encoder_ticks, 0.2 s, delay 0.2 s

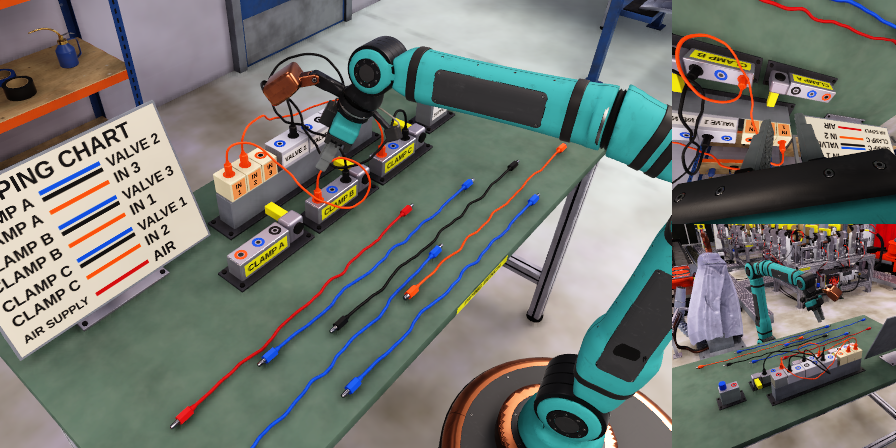R joints -16 -11 102 9 64 -21, 607 188 237, 35 24 -90, -57 82 0, 28. Base. Camera -70 816 908, 53 -51 -67, -70 -72 0
1866,1928,3212,2148,2781,1809,28,0,0,2048

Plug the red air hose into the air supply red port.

1909,1934,3226,2135,2928,1599,27,0,0,2048
